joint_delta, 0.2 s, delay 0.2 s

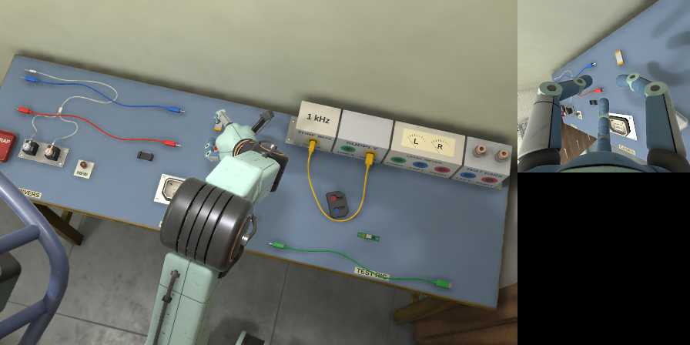R joints 4 22 120 -89 -37 -127, 499 114 117, 43 56 -70, -57 -44 -70, 40, tips 0 -28 147, 25 14 146, -24 14 146. Torso joints 234. Base. Camera 35 -135 1323, 31 11 -94, 34 -94 1

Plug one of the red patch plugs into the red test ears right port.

R398527448427493553501t500500499i500500500m500500500 B500500500
